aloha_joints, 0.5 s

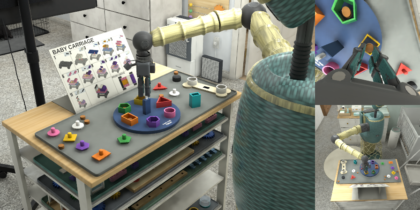R joints 112 65 64 106 98 80 19, 705 -381 81, 0 0 -100, 34 -94 0, 21. Torso joints 543. Base. Camera -17 1060 871, 37 -80 -47, -91 -41 -2
[1.951, 1.127, 1.111, 1.851, 1.711, 1.401, 0.326, 0.18, 0.543, 0.000, 0.000, 0.000]

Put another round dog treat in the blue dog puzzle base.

[1.939, 1.125, 1.104, 1.852, 1.708, 1.386, 0.327, 0.16, 0.543, 0.000, 0.000, 0.000]
